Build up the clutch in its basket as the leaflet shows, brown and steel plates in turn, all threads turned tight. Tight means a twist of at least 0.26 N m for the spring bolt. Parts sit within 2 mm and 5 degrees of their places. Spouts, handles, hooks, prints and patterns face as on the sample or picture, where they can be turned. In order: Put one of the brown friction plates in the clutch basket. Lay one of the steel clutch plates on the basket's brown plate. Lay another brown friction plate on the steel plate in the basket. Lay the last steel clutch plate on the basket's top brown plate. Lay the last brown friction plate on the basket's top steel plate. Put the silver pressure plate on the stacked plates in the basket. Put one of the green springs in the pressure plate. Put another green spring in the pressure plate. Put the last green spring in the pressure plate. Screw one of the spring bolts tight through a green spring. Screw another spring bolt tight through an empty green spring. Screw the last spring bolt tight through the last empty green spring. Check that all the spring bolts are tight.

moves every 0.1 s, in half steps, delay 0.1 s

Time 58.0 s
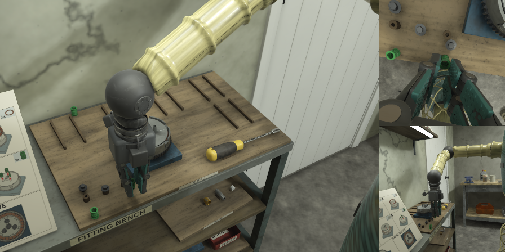C541 R483666401500600500591500542016e575560462

R504438576
R504444581
R506454582
R504464581502502501500
R502490561
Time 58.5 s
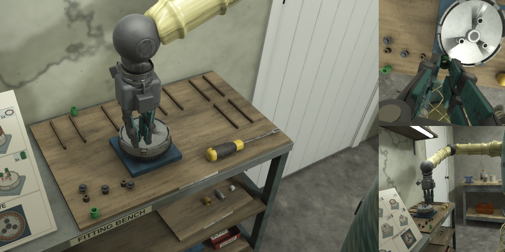C541 R484652423500600500591500542016e589553467

R500512539
R499514518
hold
R501500498
hold
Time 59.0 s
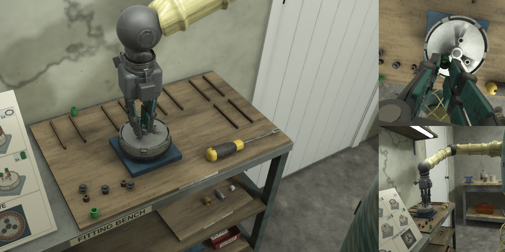C541 R485654428500600500591500541016e591554467

hold
R500502500
R501506498
R501512498
R500514500
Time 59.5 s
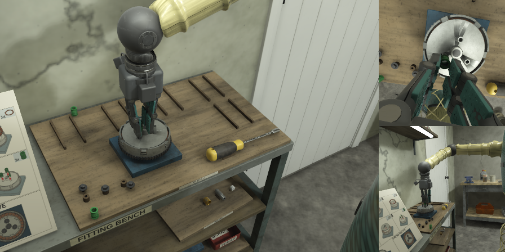C541 R485656428500600500591500541016e591555467

R500516500
R500518500
R500518500
R500516500
R500510500
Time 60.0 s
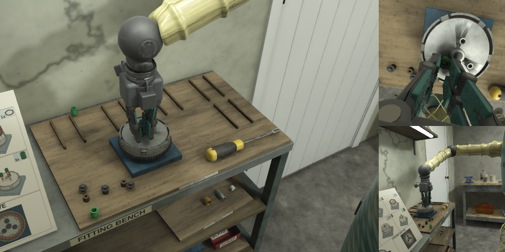C541 R485660428500600500591500541016e590557467

hold
R499500497
hold
hold
hold
R500500500498500499510
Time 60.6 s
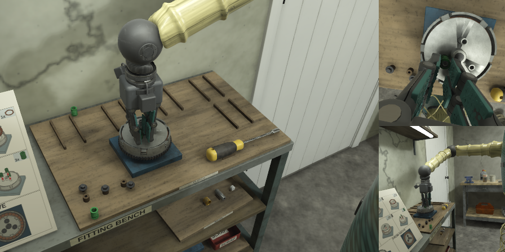C541 R485661428500600500591500541016e590557467

R500500500498500499505
hold
hold
hold
hold
R500490500
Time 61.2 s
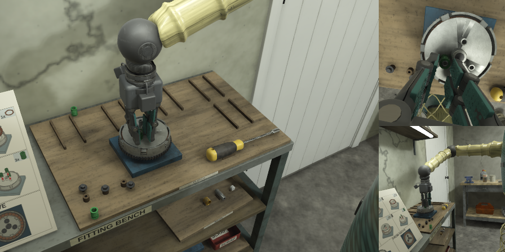C541 R485661428500600500591500541021e590558467

R498482496e503500499
R488476477e491494495
R475478455
R457494434
R450520415500498500505
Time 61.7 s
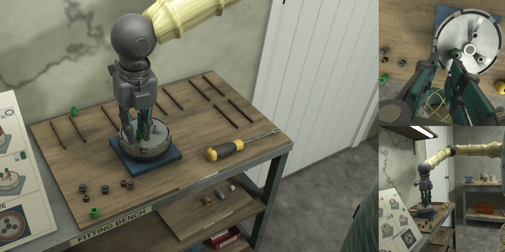C541 R480657419500600500591500541021e583556465

R449534413
R450538415
R451540416e423536465
R452542419
R459538430
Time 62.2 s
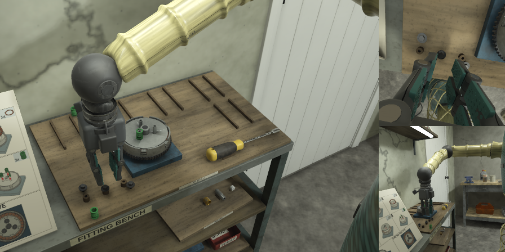C541 R466667396500600500591500542026e561564455

R469530450
R485514473
R498504492
hold
hold
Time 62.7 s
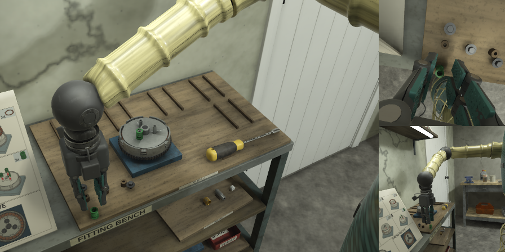C541 R462671389500600500591500542026e555566451

R500512500
R500524500
R500528500
R500524500
R500514500
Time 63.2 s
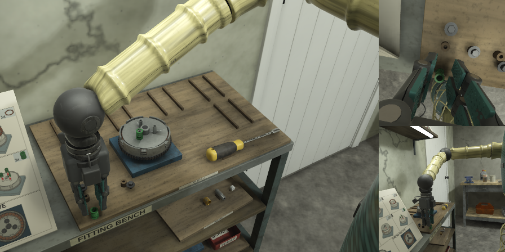C541 R462677389500600500591500542026e554570450

hold
R500500500
R501500498502500501487
hold
hold
hold
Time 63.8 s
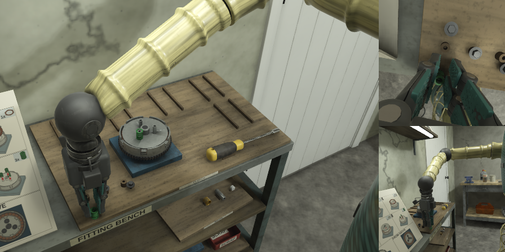C541 R462677389499600500591500542016e554570450

hold
R500500500500500500496
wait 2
R500492500
R501484503
R507468520
R515456541
R521450563
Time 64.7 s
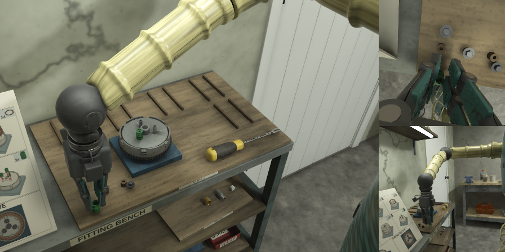C541 R463671394499600501591501542016e558565453

R527454573498500499500
R528454579
R529458581e565478531
R528460583e565482528
R529464582e559484525
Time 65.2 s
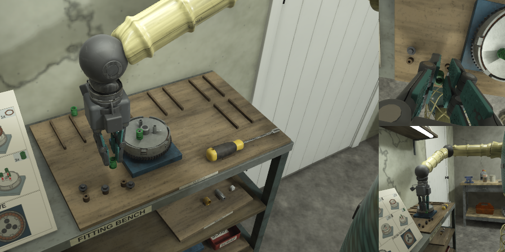C541 R471659416499600500591501542016e575559461

R530464584e560480523
R529470586e555488520
R531478587
R531486583
R524502567
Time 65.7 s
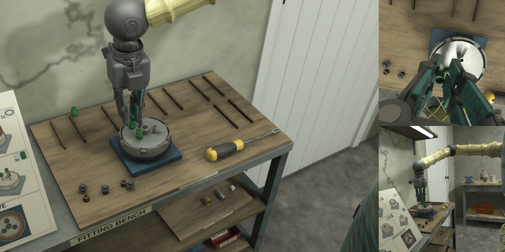C541 R479652439499600499591501542016e591555467

R514516543
R505514519
hold
hold
hold
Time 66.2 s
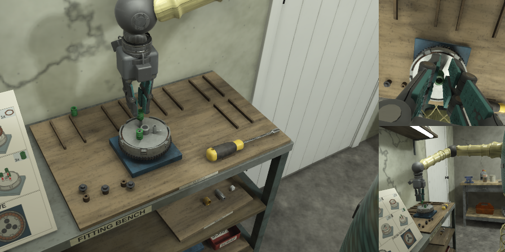C541 R481654445500600500591500542016e593557468

R501502498500502500500
R500506500
R500510500
R500514500
R501518498
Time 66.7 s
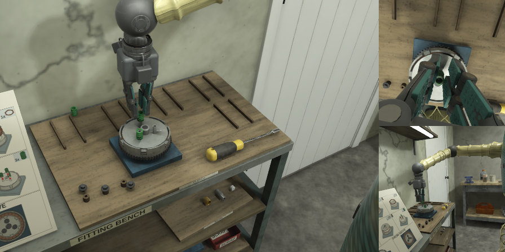C541 R481656445500600500591500541016e593558468

R501518498
R500518500
R498518499
hold
hold
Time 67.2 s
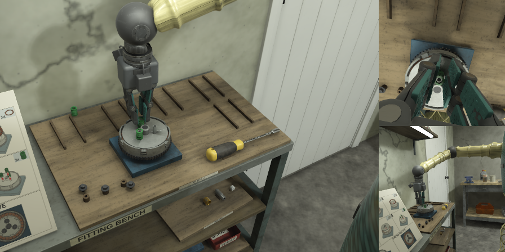C541 R481661445500600500591500541016e592560468

R501500498
hold
R500500500
hold
R500500500500500500510
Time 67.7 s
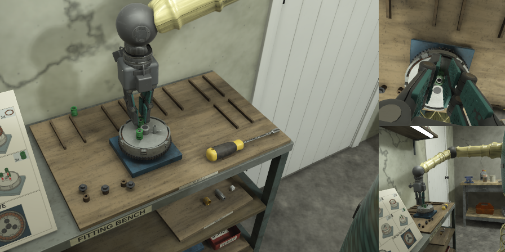C541 R481661445500600500591501541016e592560468

R500500500500500500505
hold
hold
hold
hold
R501490498
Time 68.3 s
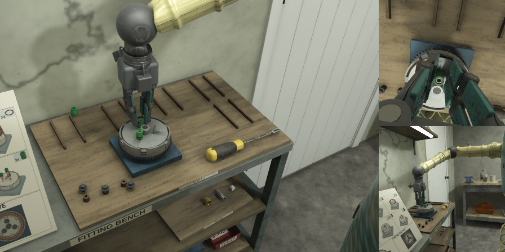C541 R481661445499600500591501541021e592560468

R496480500
R473476510502498501500
R449480524503496502500
R424498535505494503500
R409520542508492502505
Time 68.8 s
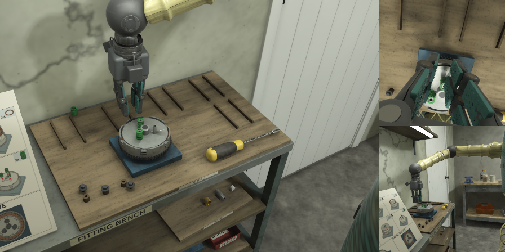C541 R471657450498600502590501544021e585559466

R403534543510492503500
R403538543509492505500
R408542544509492505500
R411544541509492505500
R422540536507492504500
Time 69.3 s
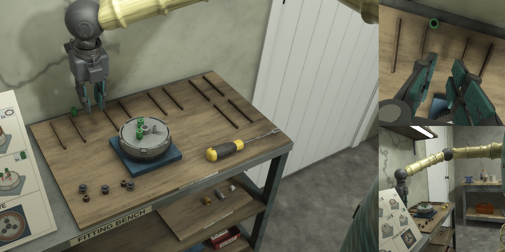C541 R446668462495600508586500551026e562570456

R440530528507494504500
R468516516
hold
hold
hold
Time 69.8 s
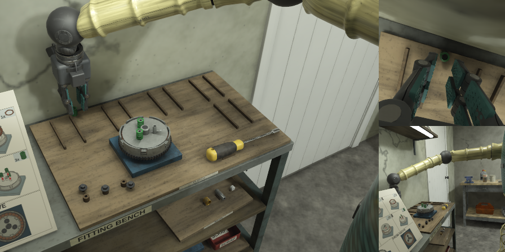C541 R438672466494599511585500553026e555575451

R498516499499502502500
R498528499499504502500
R500532500500504500500
R499522502
R500514500
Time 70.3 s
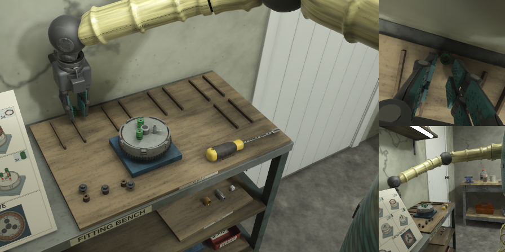C541 R438678466493599510586500551026e554578451

hold
hold
R500498500500500500487
hold
hold
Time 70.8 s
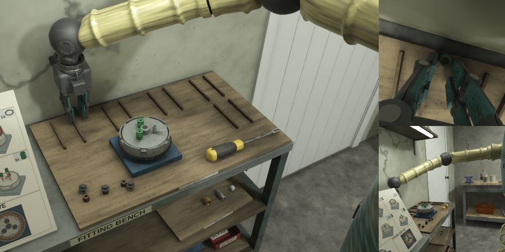C541 R438678466493599510586500551016e554579450

hold
hold
R501500498500500500496
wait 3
R500494500
R504484498
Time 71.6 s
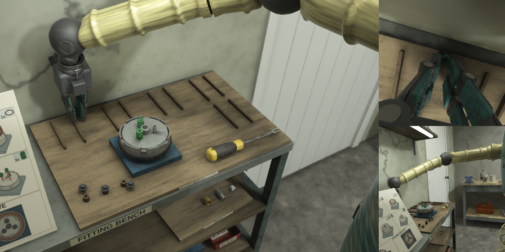C541 R438678466493599510586500551015e554578451

R521466487500498500500
R543454474500496500500
R565448464500496500500
R579450455498494499500e577454542
R583454453498494499500
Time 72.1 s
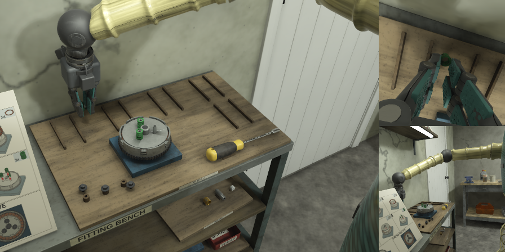C541 R448668459492599511585500553015e568567459

R584458451498494499500
R586460451498494499500
R587462449499494497500
R587466449499494497500
R587470449498492499500
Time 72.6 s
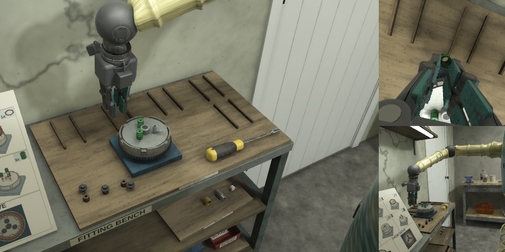C541 R471657446491599511581501558015e588555466

R590476448497492498500e569480517
R589484450499494497500e564486514
R571502460499496497500
R548514472499496497500
R522514485
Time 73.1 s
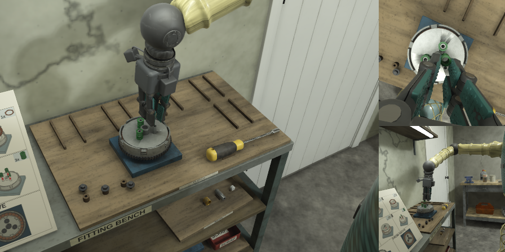C541 R493653434491599510578501563015e603552470

R507506495
hold
hold
R500502500
R500506500
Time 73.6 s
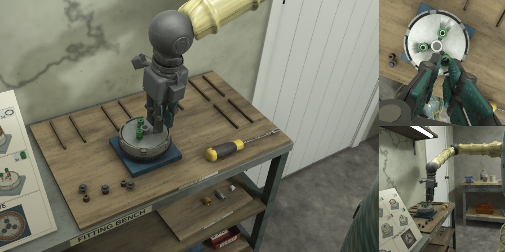C541 R495655433492599510577500563015e603552470

R500510500
R500514500
R500518500
R500518500
R500518500
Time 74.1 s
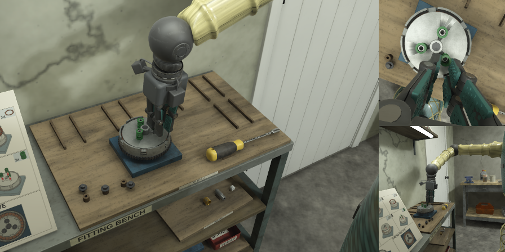C541 R495659433492599510577500563015e602554470

R500518500
R500512500
hold
hold
R499500497498500499510
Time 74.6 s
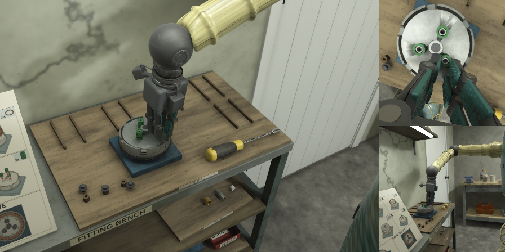C541 R495662433492599510577500564015e602555470

R498500499498500499505
R500500500
hold
hold
hold
R498490499
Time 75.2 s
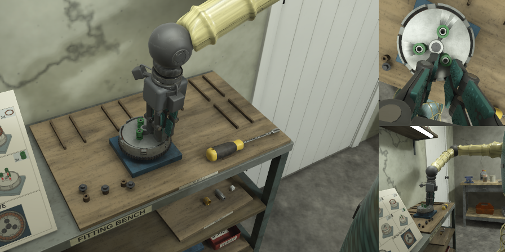C541 R495662433492599509577500564021e602555470

R498478496502502501500
R487464479503508502500
R472458456503518502500e465478489
R455480435508528502500e430488481
R445510420510534503505e401500471
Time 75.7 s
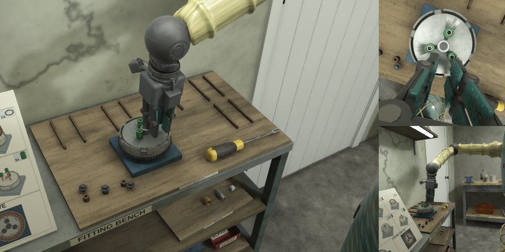C541 R491654427492599512583500556021e594551467

R445542420509534505500e393524468
R454562432509530505500
R472570456507520504500
R487562479502510504500
R495534493
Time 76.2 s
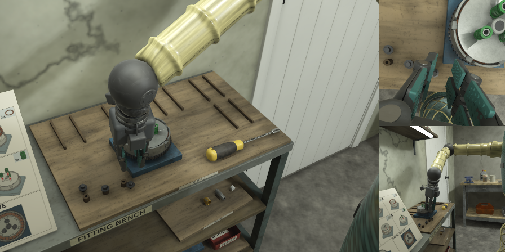C541 R480668410493597522594500533026e572559460

R501512498
R500500500
hold
R500502500500500500490
R501516498
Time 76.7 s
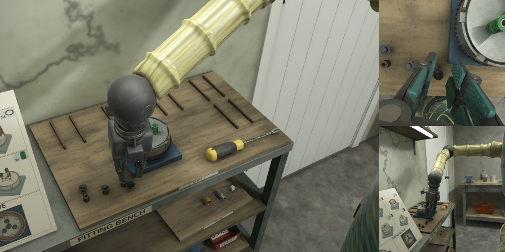C541 R479671409492597521595501532026e571560460

R499528497
R499528497
R501522498e497520498
R501512498e498514499
Re500506500
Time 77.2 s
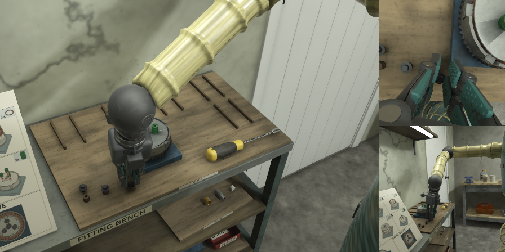C541 R479677409492597521595500532016e570565460

hold
R501502498500500500484
hold
hold
hold
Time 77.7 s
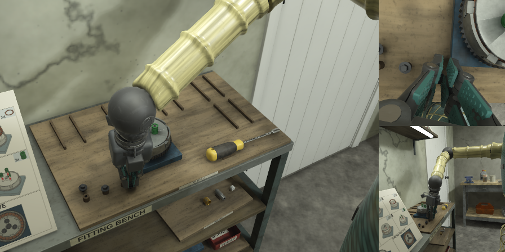C541 R479677409492597521595501532009e570565460

hold
hold
R500484500
R499466502498498499500
R499450509498490499500
R502440520499478497500
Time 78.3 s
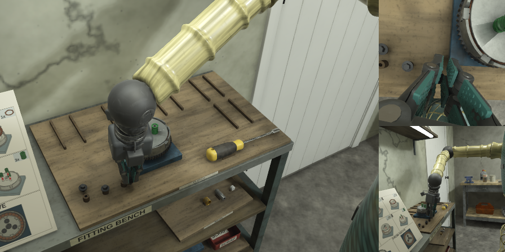C541 R479670410492598521594501535009e572560461

R503434534499460497500
R503436548497444498500e563464523
R505444556496436500500e569476524
R505454559499436502500e569478521
R503462555501434503500e562486517
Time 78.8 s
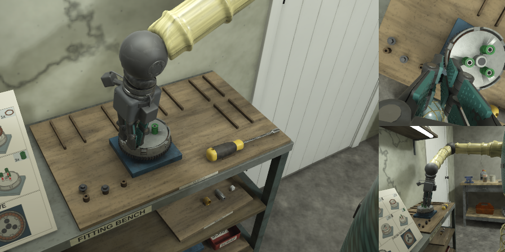C541 R480655423484598513565501576009e588551466

R502470552502436501500e558490515
R502488540503452502500e538500510
R502504529502468504500
R501506514501482503500
hold
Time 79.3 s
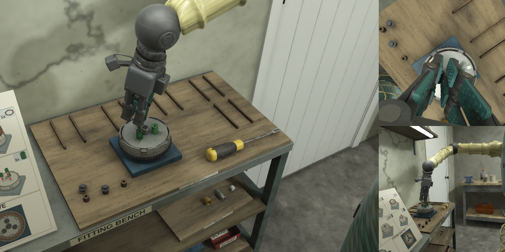C541 R481652432478597506530501595009e598551469

hold
R499500497
hold
hold
R499500497501482498500
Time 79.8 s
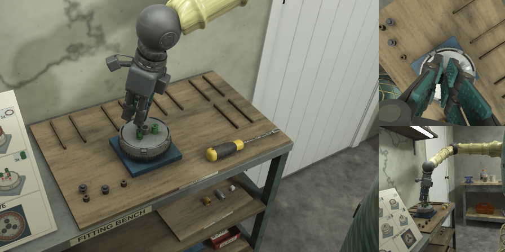C541 R481652432478597506530501595009e598551469

R498504496501464498500
R498512496500462500500
R499518497500468500500
R499518497500480500500
R499514497
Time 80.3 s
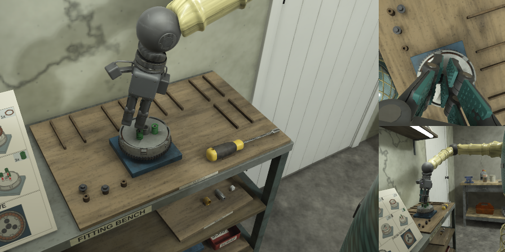C541 R481655432478597500502500600009e599553469

R498512499
R500514500
hold
hold
R499506502500530500500e494506499
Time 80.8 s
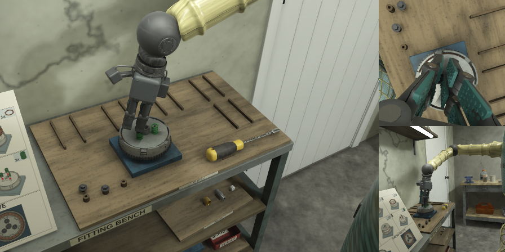C541 R481657432478597500501500600009e598554469

R500506504500562500500e488510497
R501506505500578500500e485518498
R503506506500588500500
R504506505500594500500
R504506505498596499500e472506493
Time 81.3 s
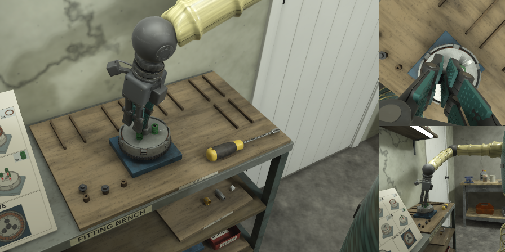C541 R481657433484597515567500574009e594555468

R507506504497598501500
R508506502499604502500
R509506501500608500500e462512490
R510506499500608500500e470516492
R509506496500612500500e474516492
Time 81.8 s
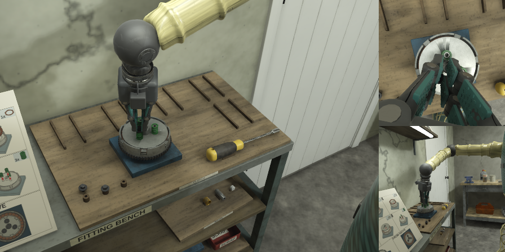C541 R484657434503598521599500487009e586557466

R510506494500616500500e474518492
R508506493500618500500e480520495
R508506491501620498500e489520498
R506506490501618498500
R503506488500618500500
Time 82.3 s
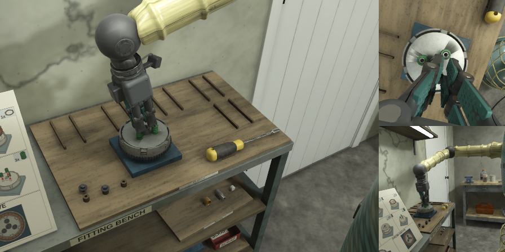C541 R486657433521598507534499406009e582561465

R501506487500620500500
R498506487501618498500e517516507
R497506489501616498500e526518511
R494506490500612500500
R493506492498610499500
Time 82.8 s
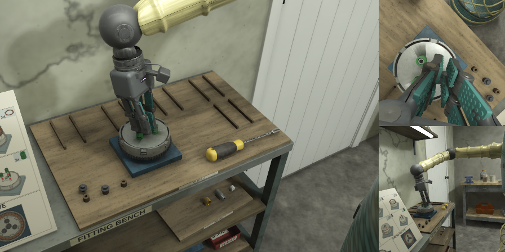C541 R485657430516598485432499427009e588564467

R492506493498608499500
R491506495498606499500
R490506497499602497500e530496508
R489506498499598497500
R491506499498594499500
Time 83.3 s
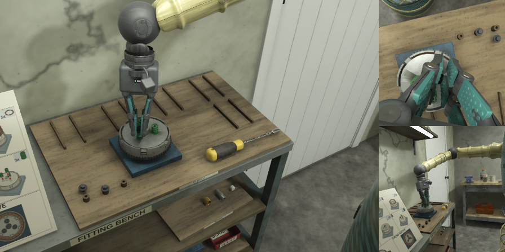C541 R483657429496597478401500515009e596562469

R493506500500578500500
R495506501498558499510
R496506500498532499507
hold
hold
